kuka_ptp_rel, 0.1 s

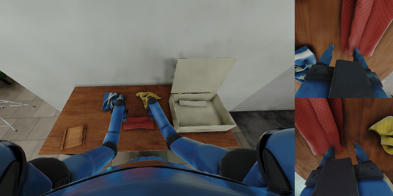R joints -20 19 73 0 -91 -70, 522 -57 35, 0 0 -100, 100 0 0, 66. L joints -4 13 81 0 -94 -86, 514 184 35, 0 0 -100, -100 0 0, 66. Torso joints 756. Base. Camera 104 -3 873, 60 -2 -80, -4 -100 0

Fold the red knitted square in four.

R: PTP_REL {A1 0.01, A2 -0.06, A3 1.03, A4 0.00, A5 -0.96, A6 -0.01}
L: PTP_REL {A1 0.00, A2 0.00, A3 0.96, A4 0.00, A5 -0.95, A6 0.00}
